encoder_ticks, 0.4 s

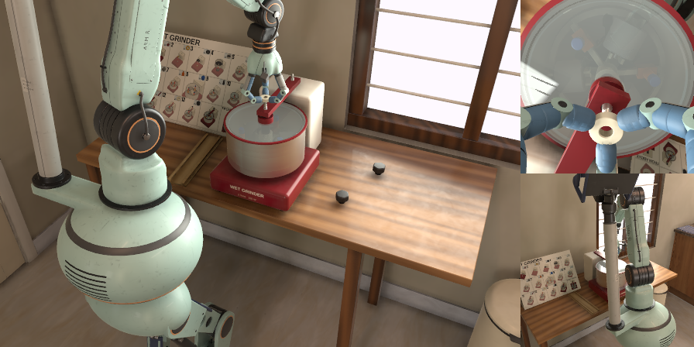R joints 22 7 119 4 47 -110, 357 -142 271, 0 0 -100, 8 100 0, 23, tips 0 -20 132, 16 9 131, -18 9 131. Torso joints 278. Base. Camera -765 -689 979, 71 36 -61, 44 -90 -2
2293,2122,3399,2092,2587,802,23,0,-20,132,16,9,131,-18,9,131,278,0,0,2048

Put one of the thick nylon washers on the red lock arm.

2298,2138,3429,2107,2528,779,8,0,-18,131,14,8,130,-15,8,130,278,0,0,2048
